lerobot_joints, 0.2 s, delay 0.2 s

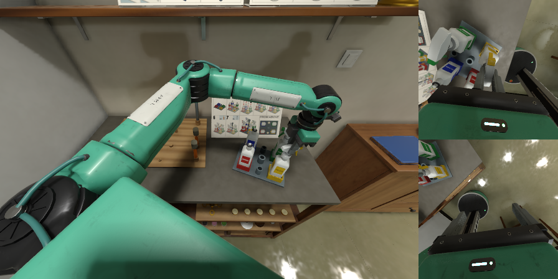R joints -9 130 25 112 131 -87 33, 451 -368 1293, 0 0 -100, 0 -100 0, 110. L joints 98 8 -96 83 -82 86 -169, 588 -67 1071, 0 1 -100, -89 -45 -1, 16. Torso joints 696. Base. Head 29 46. Camera 126 37 1488, 61 34 -72, 49 -87 0
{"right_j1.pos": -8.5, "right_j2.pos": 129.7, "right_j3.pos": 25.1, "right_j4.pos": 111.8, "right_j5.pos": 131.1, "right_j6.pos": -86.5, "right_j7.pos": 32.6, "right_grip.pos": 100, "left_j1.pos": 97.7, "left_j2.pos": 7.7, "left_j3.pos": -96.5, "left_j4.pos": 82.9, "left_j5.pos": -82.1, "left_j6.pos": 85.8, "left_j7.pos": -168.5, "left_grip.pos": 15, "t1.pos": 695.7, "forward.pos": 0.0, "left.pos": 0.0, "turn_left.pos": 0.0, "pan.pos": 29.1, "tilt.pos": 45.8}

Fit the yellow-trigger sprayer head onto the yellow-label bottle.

{"right_j1.pos": -8.6, "right_j2.pos": 129.7, "right_j3.pos": 25.2, "right_j4.pos": 111.7, "right_j5.pos": 131.1, "right_j6.pos": -86.5, "right_j7.pos": 32.5, "right_grip.pos": 100, "left_j1.pos": 97.4, "left_j2.pos": 7.6, "left_j3.pos": -96.7, "left_j4.pos": 82.8, "left_j5.pos": -82.3, "left_j6.pos": 85.6, "left_j7.pos": -168.6, "left_grip.pos": 1, "t1.pos": 695.4, "forward.pos": 0.1, "left.pos": 0.0, "turn_left.pos": 0.0, "pan.pos": 29.0, "tilt.pos": 45.8}
